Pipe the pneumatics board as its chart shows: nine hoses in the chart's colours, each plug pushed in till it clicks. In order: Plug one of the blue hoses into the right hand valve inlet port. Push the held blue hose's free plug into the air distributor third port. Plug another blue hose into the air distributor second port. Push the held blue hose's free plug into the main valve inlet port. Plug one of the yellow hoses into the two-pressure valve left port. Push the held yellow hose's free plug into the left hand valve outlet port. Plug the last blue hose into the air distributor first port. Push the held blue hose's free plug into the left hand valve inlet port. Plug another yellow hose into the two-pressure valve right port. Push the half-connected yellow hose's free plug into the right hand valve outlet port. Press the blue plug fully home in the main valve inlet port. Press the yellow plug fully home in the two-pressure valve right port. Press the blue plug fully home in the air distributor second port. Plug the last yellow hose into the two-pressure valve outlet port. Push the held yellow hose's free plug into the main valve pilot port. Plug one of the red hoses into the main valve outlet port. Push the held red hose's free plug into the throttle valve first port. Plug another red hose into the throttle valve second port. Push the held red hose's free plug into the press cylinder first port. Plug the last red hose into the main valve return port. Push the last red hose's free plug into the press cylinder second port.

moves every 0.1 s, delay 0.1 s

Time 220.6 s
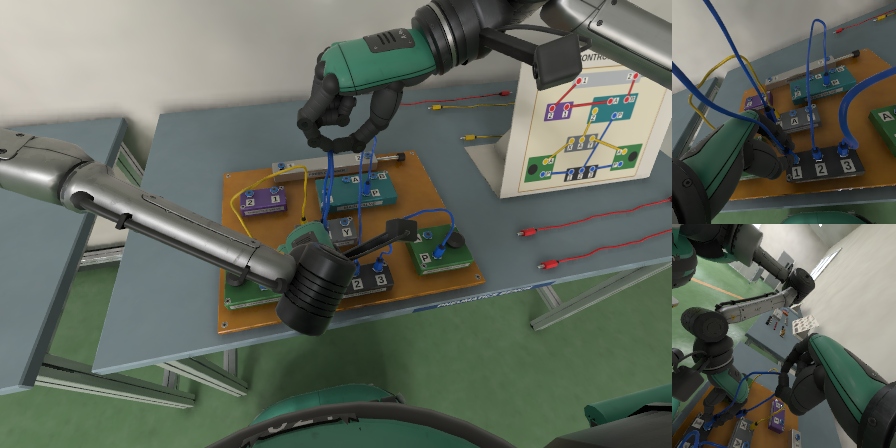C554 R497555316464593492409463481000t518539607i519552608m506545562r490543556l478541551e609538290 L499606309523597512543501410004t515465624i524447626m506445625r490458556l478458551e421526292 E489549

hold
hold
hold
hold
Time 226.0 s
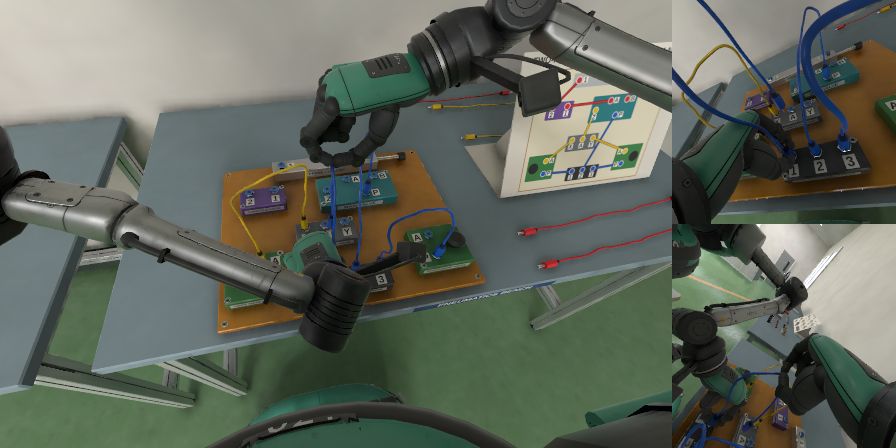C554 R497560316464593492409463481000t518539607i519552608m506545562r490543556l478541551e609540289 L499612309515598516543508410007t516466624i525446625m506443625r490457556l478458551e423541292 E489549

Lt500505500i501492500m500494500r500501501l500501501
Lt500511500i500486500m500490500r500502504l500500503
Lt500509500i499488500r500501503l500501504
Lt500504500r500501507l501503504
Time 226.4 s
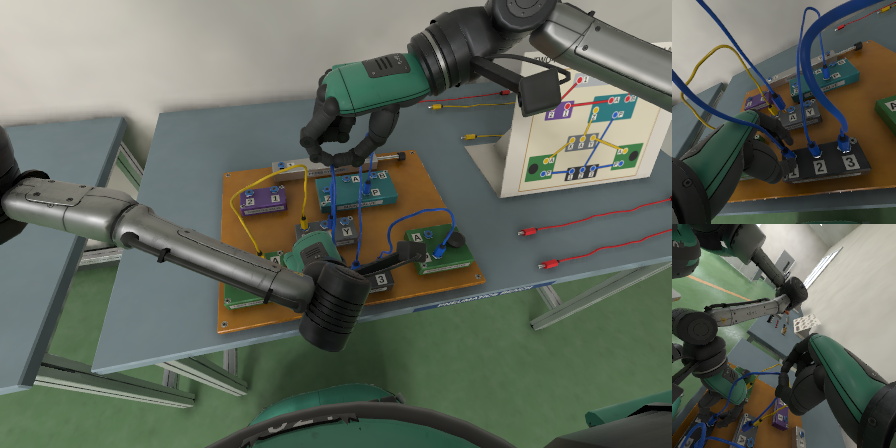C554 R497560316464593492409463481000t518539607i519552608m506545562r490543556l478541551e609540289 L499612309515598516543508410024t515474624i525436625m506434625r490459559l478459553e423541292 E489549

Lr500501505l501502505
L499499499r500501505
L498494498
L496486498r500500502l500500502
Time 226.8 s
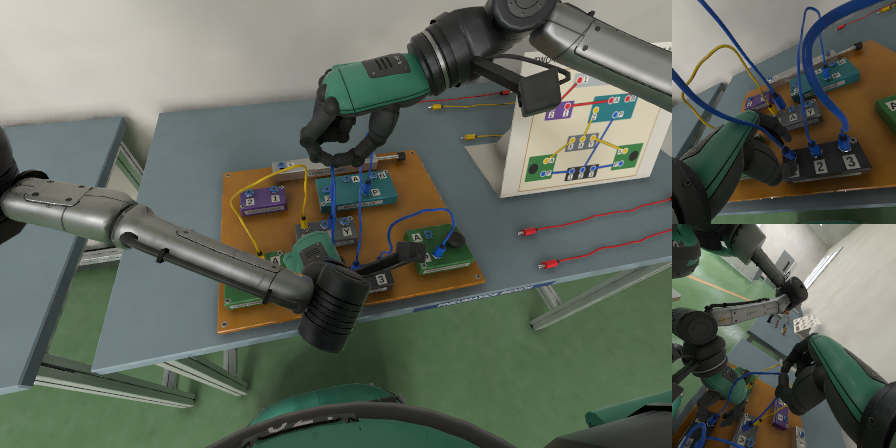C554 R497560316464593492409463481000t518539607i519552608m506545562r490543556l478541551e609540289 L499612309515598516543508410029t516476624i524431625m506431625r490460565l479461558e423540292 E489549

L494477498500501500500l500500501
L493468498500503500500e486481496
L493459497499505499500e482473494
R499500499500499500500 L494454498499508499500
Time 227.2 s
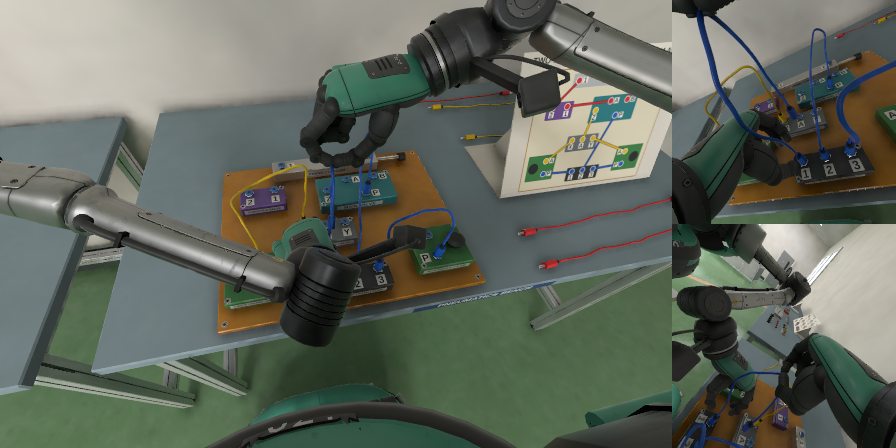C554 R497561316464593492409463481000t518539607i519552608m506545562r490543556l478541551e609540289 L496600308516598515540508409029t516476624i524431625m506431625r490460566l479461560e418536291 E489549

R499500498500497501500 L492457499499510499500
R498500497499494502500 L489466501499512498500
R496502495497489504500 L485481504498515498500
R494503493495485506500 L481493507498517498500e459494469
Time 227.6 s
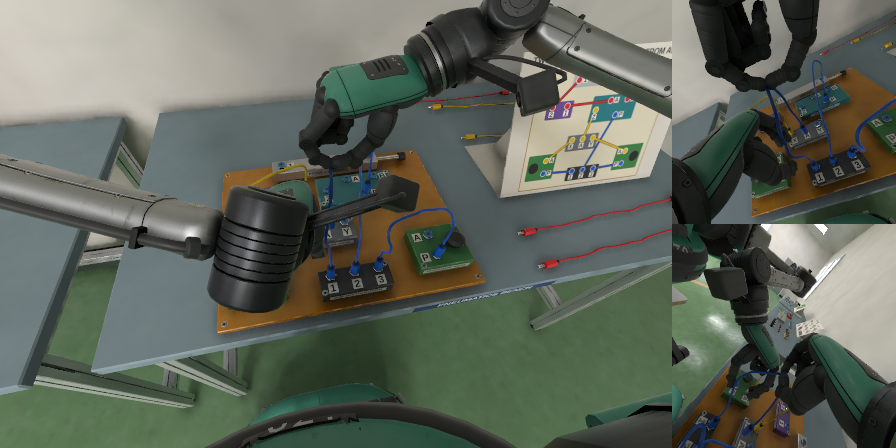C554 R496561315462592488412461475000t518539607i519552608m506545562r490543556l478541551e608541290 L492584308520597510525505403029t516476624i524431625m506431625r490460566l479461559e406525285 E489549

R493504492495484506500 L479499509498518497500e459498464
R494503492495484506500 L478500509498518497500e462501462
R494503492495483507500 L479500508498518497500e468503463
R494503492495483507500 L479500508498518497500e474503465
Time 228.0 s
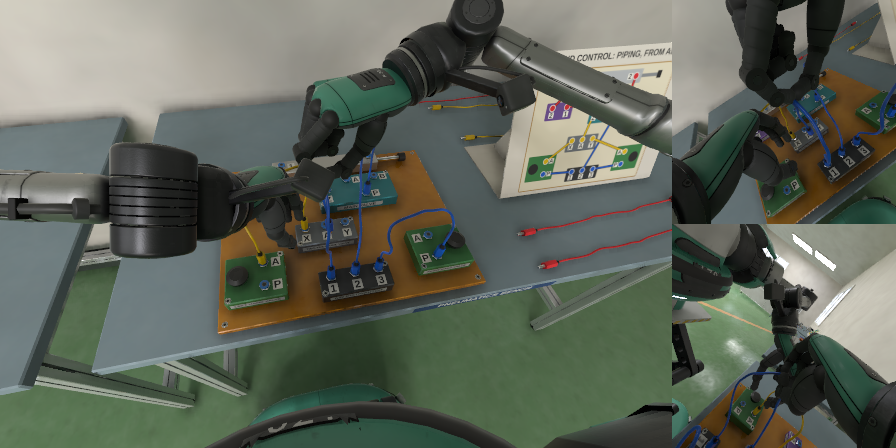C554 R494562311459586472424450458000t518539607i519552608m506545562r490543556l478541551e603546295 L484583311525597501498502400029t516476624i524431625m506431625r490460566l479461559e389524270 E489549

R494503491495483506500 L479500509498518497500e479502468
R493504491495483506500 L479500508498518497500e484501472
R493504492495484506500 L479500508499517497500
R493504492495484506500 L482506507499516497500
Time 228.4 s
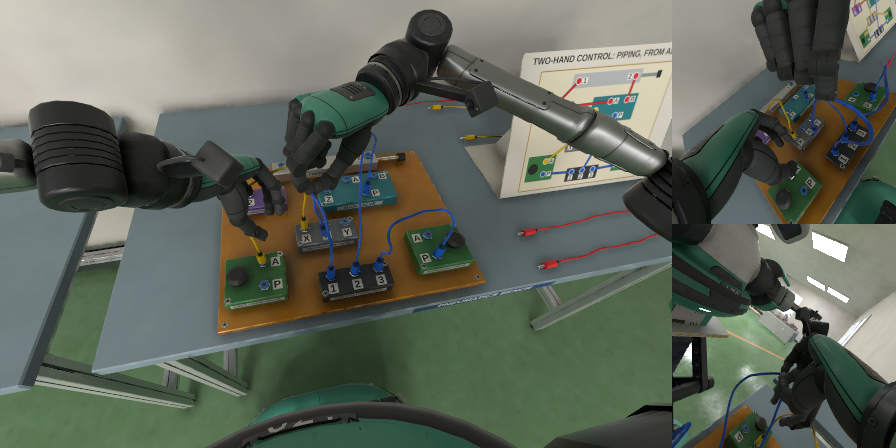C554 R491564306460579455442439445000t518539607i519552608m506545562r490543556l478541551e593553300 L475583315528596491471499404029t516476624i524431625m506431625r490460566l479461559e380525257 E489549

R493504491495483507500 L490520504499511498500
R494503492495484506500 L498530502500506499500
R495502494496488505500 L502531499500503500500
R496501495498492503500 L503524498
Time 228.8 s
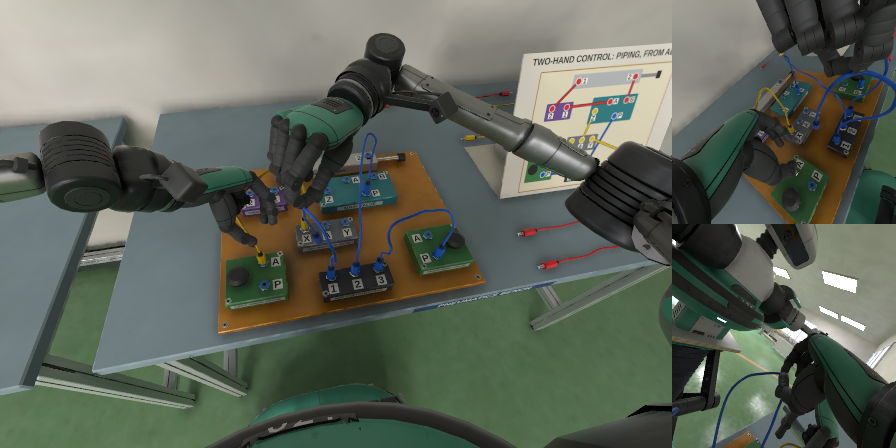C554 R489565302465572440462430439000t518539607i519552608m506545562r490543556l478541551e582558305 L472593316529595486457499410029t516476624i524431625m506431625r490460566l479461560e378529253 E489549

R498501497499496501500 L502512498
R500500499 L501503499
hold
hold
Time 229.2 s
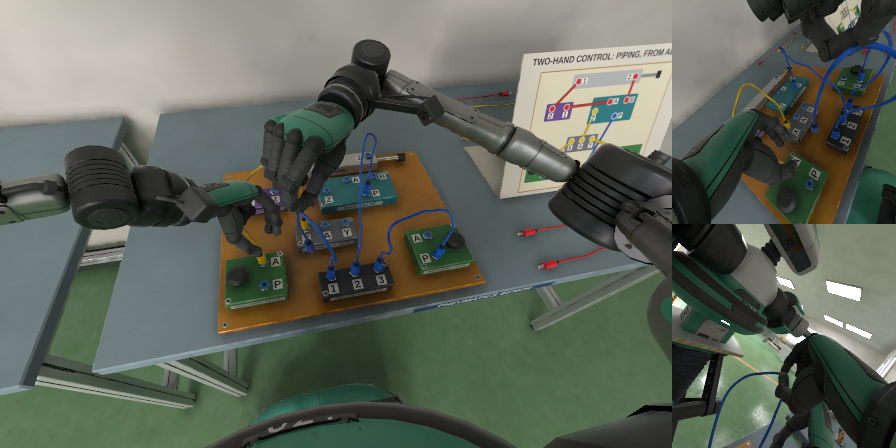C554 R488565301467570437467429438000t518539607i519552608m506545562r490543556l478541551e579560306 L472597316529595485457499410029t516476624i524431625m506431625r490460566l479461560e378531255 E489549

hold
hold
hold
hold
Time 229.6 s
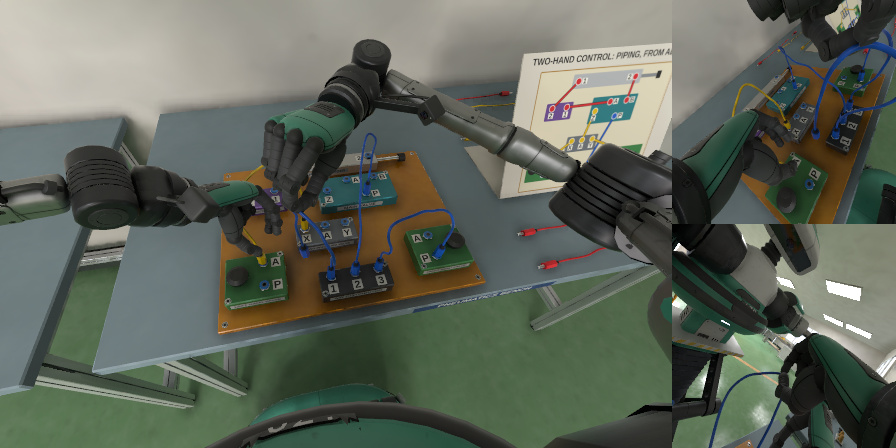C554 R488565301467570437467429438000t518539607i519552608m506545562r490543556l478541551e579559306 L472597316529595485457499410029t516476624i524431625m506431625r490460566l479461560e378531255 E489549

hold
hold
hold
hold
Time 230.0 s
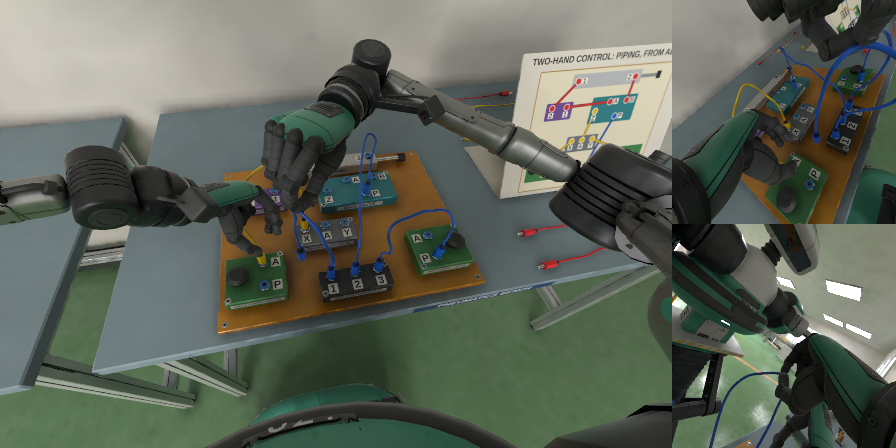C554 R488565301467570437467429438000t518539607i519552608m506545562r490543556l478541551e579559306 L472597316528595485457499410029t516476624i524431625m506431625r490460566l479461560e378531255 E489549

hold
hold
hold
hold
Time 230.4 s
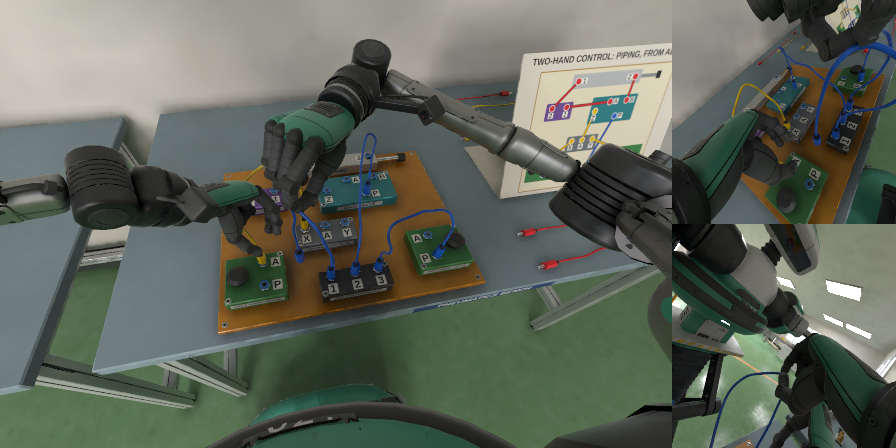C554 R488565301467570437467429438000t518539607i519552608m506545562r490543556l478541551e579559306 L472597316528595485457499410029t516476624i524431625m506431625r490460566l479461560e378531255 E489549

hold
hold
hold
hold
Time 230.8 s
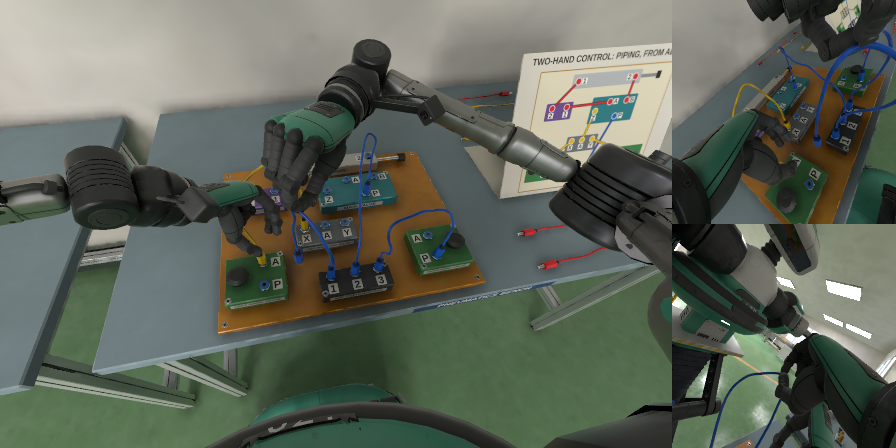C554 R488565301467570437467429438000t518539607i519552608m506545562r490543556l478541551e579559306 L472597316528595485457499410029t516476624i524431625m506431625r490460566l479461560e378531255 E489549

hold
hold
L503500500500504500500e503496505
L507500502500508500500e505494510
Re501497502 L510500504500512500500
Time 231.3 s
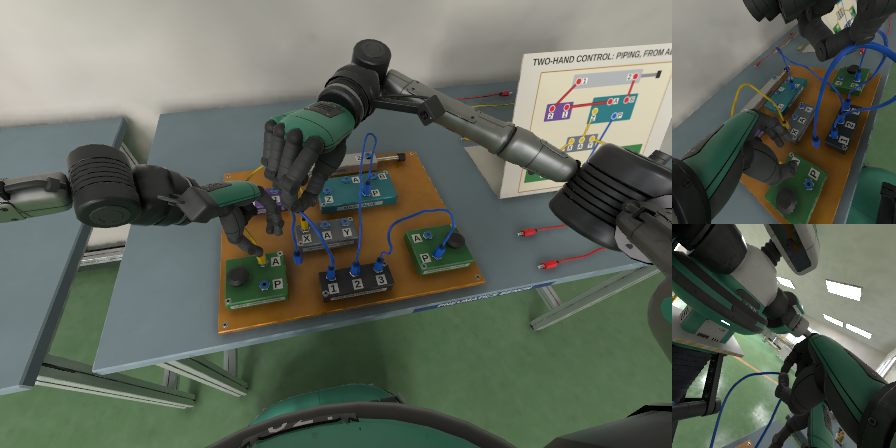C554 R488565301467570437467429438000t518539607i519552608m506545562r490543556l478541551e579559306 L473597316528595484453499411029t516476624i524431625m506431625r490460566l479461560e379531256 E489549

L513501503500514500500
L515502501500513500500
L516504496500511500500
L516506491
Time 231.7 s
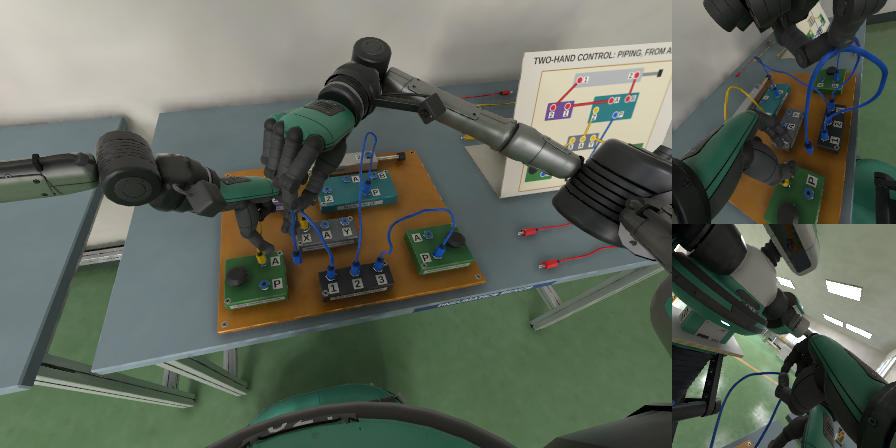C554 R488565301467570437467429438000t518539607i519552608m506545562r490543556l478541551e579558306 L479598316524595479437498422029t516476624i524431625m506431625r490460566l479461560e382529262 E489549

L516508488
L513507489500500500500
L509505492
hold
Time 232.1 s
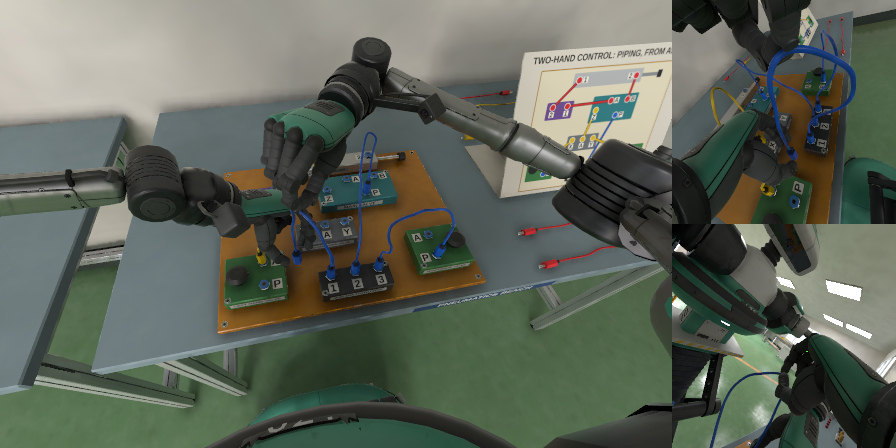C554 R488565301467570437467429438000t518539607i519552608m506545562r490543556l478541551e579558306 L485601312523595478435499424029t516476624i524431625m506431625r490460566l479461560e385531266 E489549

hold
L500500500
Ll501500500
Lt499498500i500503500m500502500
L499500498t499495500i500505500m500505500
L497501497
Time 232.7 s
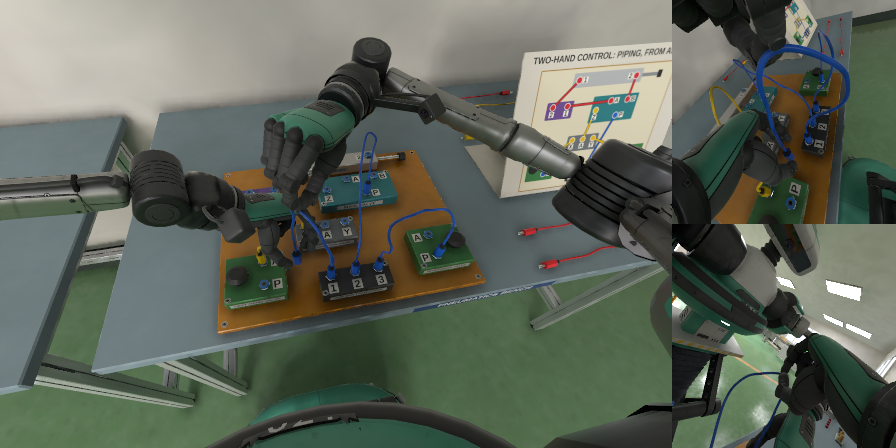C554 R488565301467570437467429438000t518539607i519552608m506545562r490543556l478541551e579558306 L486601311523595478435499424029t515475624i524432625m506432625r490460566l479461560e385531266 E489549

Lt500496500i500505500m500505500
Lt500496500i500505500m500505500
Lt500496500i500505500m500505500
Lt500496500i500505500m500505500
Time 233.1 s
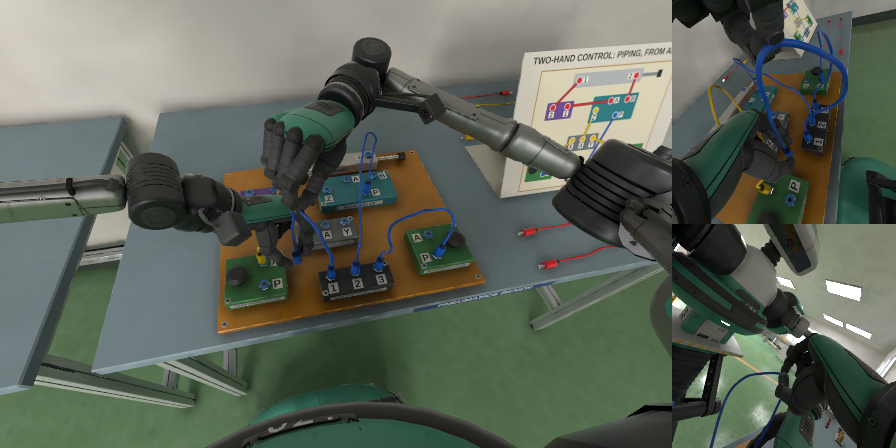C554 R488565301467570437467429438000t518539607i519552608m506545562r490543556l478541551e579558306 L485602310523595478435499424017t515470624i524438625m506438625r490460566l479461559e385532265 E489549

Lt500496500i500505500m500505500
Lt500496500i500506500m500505500
Lt500501500i499501500m500505500
Lt500498499i499503499m500501499
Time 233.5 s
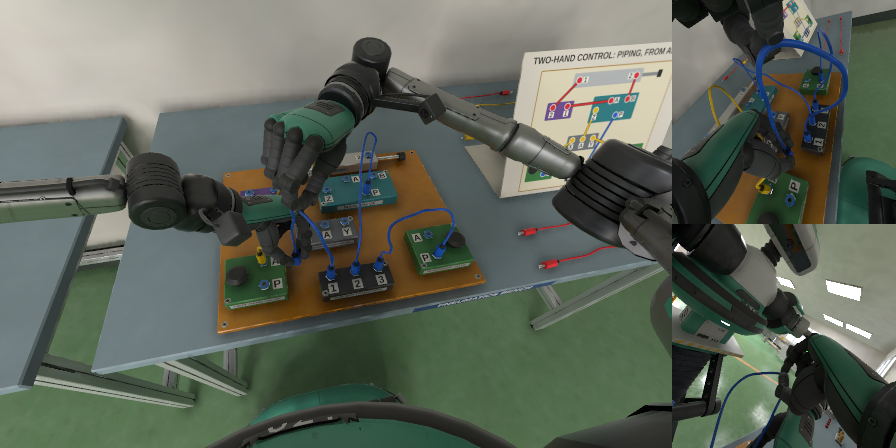C554 R488565301467570437467429438000t518539607i519552608m506545562r490543556l478541551e579558306 L485602310523595478435499424008t515467625i525443626m506444626r490460566l479461559e385532265 E489549

R498500500 L498500499t501490497i498506498m500504498r500500499l500500499
R489502500 L490500496500500499500t502483495i498509497m500506497r500500497l500500497
R477504499e479508504 L481501492501501499500t502485496e488498481
R466507498501500500500e469512504 L470505489502501498500m499506497r500500497l501500497e483499471
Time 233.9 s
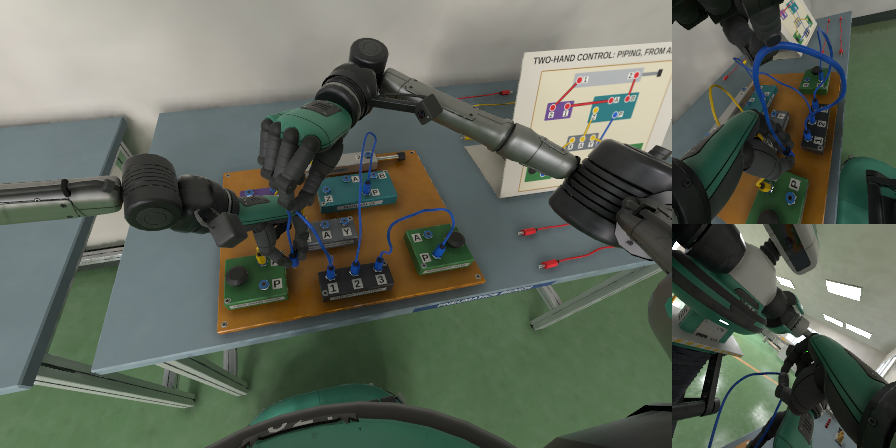C554 R486565301467570437467429438000t518539607i519552608m506545562r490543556l478541551e577559306 L483602310524595478435499424006t515466624i524444626m507445625r490460565l479461558e383532263 E489549

R461510497 L465507488t501486496r500500497l501499498
R470512499501500500500 L474509491t502485495r500500497l501499498
R484513503 L488510496500501500500t502483494i498509496m500507496r500500497l500500498
R495509504501500500500 L497507499500501500500t502482494i498510496r500500497l500500498
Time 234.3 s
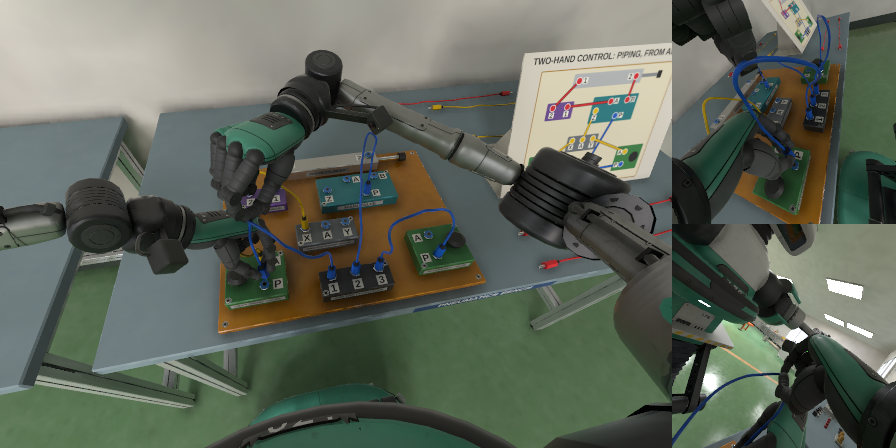C554 R472569301467571437467429437000t518539607i519552608m506545562r490543556l478541551e565563309 L471605306525595480434502425005t514465624i524444626m506445625r490460561l479460555e377532251 E489549

Lm500508496l500500498
Lt502482494r500499498l500499498
hold
hold
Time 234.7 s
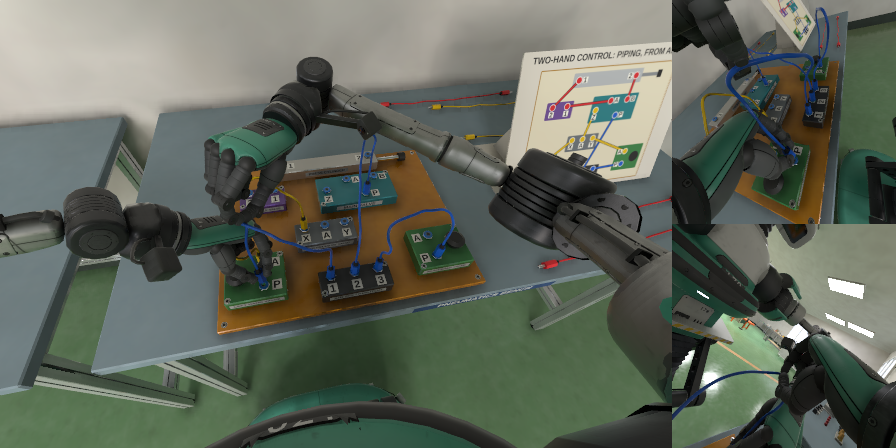C554 R470572301467571438467430437000t518539607i519552608m506545562r490543556l478541551e562563308 L470607305525595480434502425005t515465624i524444626m507445625r491460558l479460552e376533250 E489549

Lr499499499l500499499
hold
hold
R500501500 L501500499502500502500r500499499
R500502500 L501501499505500503500
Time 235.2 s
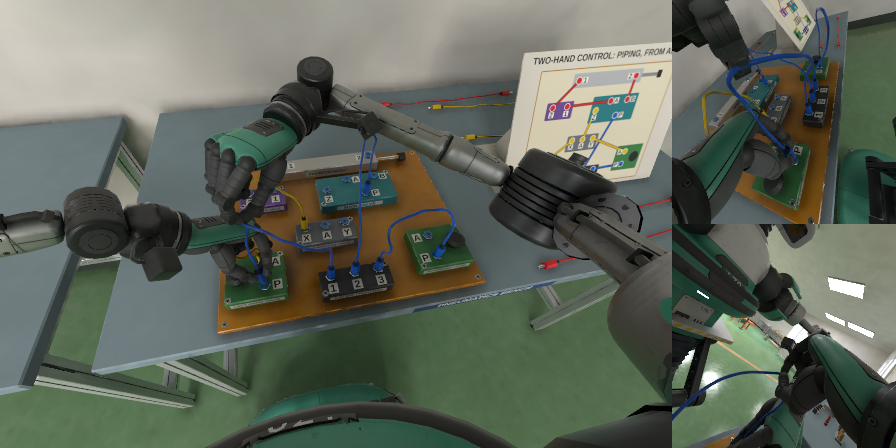C554 R470572302467571438467430437000t518539607i519552608m506545562r490543556l478541551e562563308 L470607305525595480434502425005t515465624i524444626m507445625r490458557l478458551e376533250 E489549

R500503500 L501501498507500504500
R501504500 L501501498507500504500
R500506500 L501501499505500503500
R500508500 L501502500
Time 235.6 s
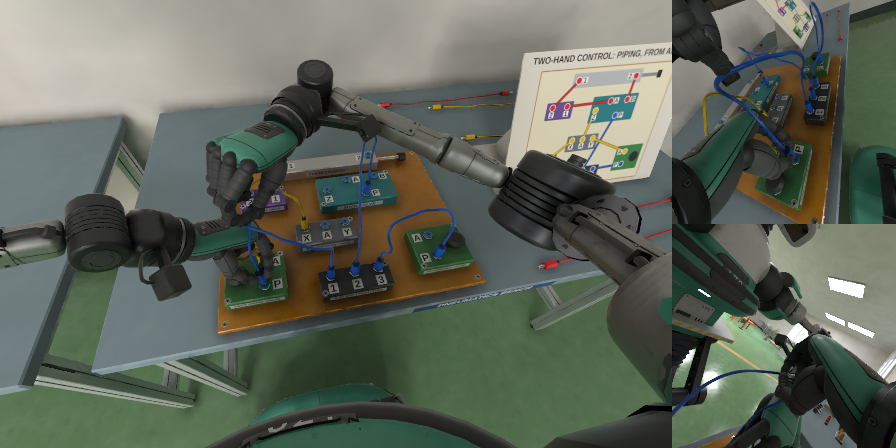C554 R470573302467571438467430437000t518539607i519552608m506545562r490543556l478541551e562564308 L470607305520597488433505426005t515465624i524444626m507445625r490458556l478458551e376533250 E489549

R500509500 L500504500
R500509500 L500506500
R500506500
hold
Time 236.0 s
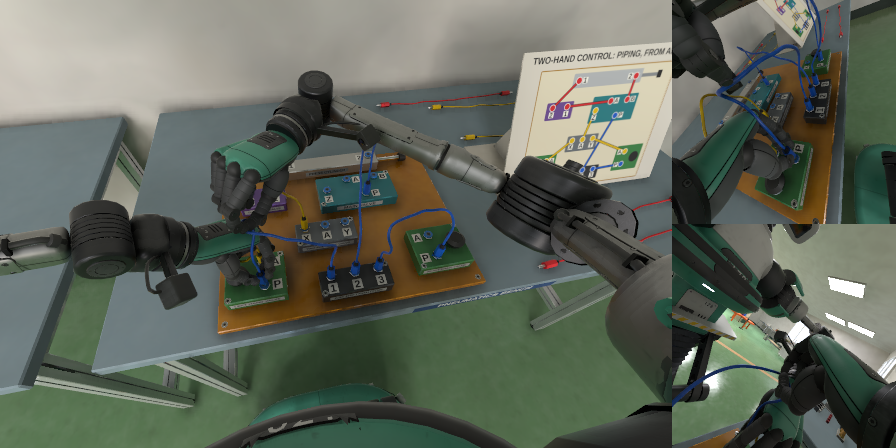C554 R470577302467571438467430437000t518539607i519552608m506545562r490543556l478541551e562565307 L470609305519598490433506426005t515465624i524444626m507445625r490458556l478458551e376534250 E489549

hold
L500504500
L500507500
L500510499
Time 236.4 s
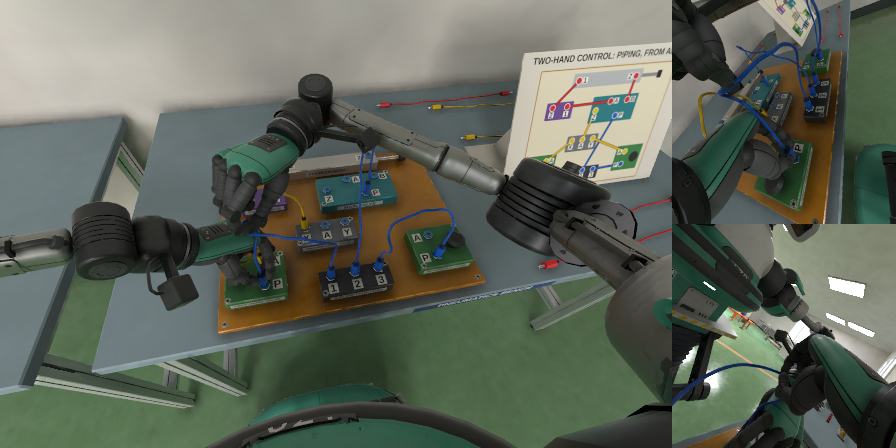C554 R470577302467571438467430437000t518539607i519552608m506545562r490543556l478541551e562566307 L470609305519598490433506426005t515465624i524444626m507445625r490458556l478458551e376535250 E489549

R500500500 L500512499
L500513499
L500513499
hold
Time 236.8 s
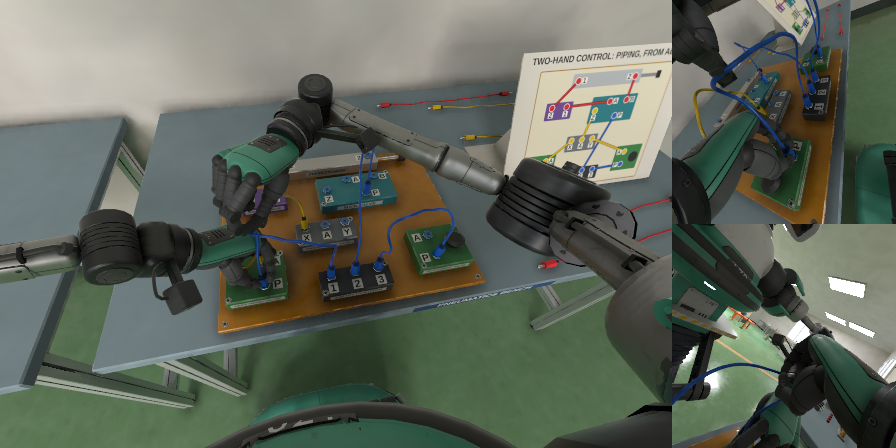C554 R470577302467571438467430437000t518539607i519552608m506545562r490543556l478541551e562566308 L470612306519598491433506426005t515465624i524445626m507446625r490458556l478458551e377536251 E489549

hold
hold
L500504499e501498503
L500500499
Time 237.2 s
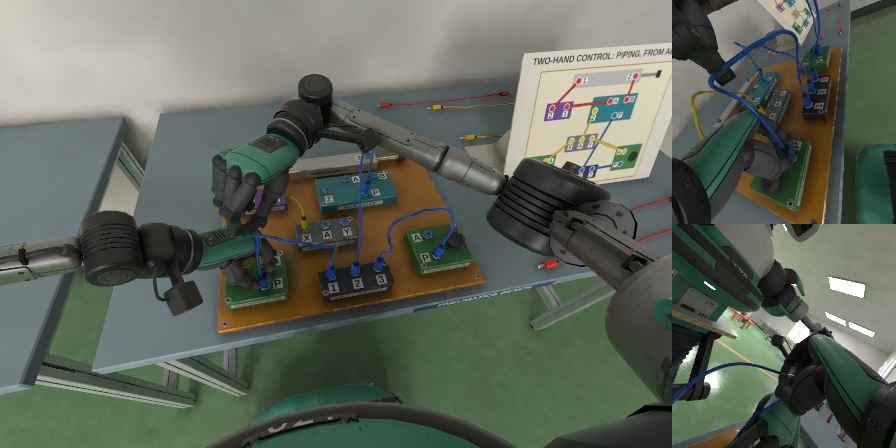C554 R470577302467571438467430437000t518539607i519552608m506545562r490543556l478541551e562566308 L470612306519598491433506426005t515465624i524444626m507446625r490458556l478458551e377536251 E489549

L501499499
L501498499
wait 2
L501500500r500499500
R500501500t500501498i500500498m500500502r500499502l500499501 Lt502489496i498505498m499503498r500500502l500501501
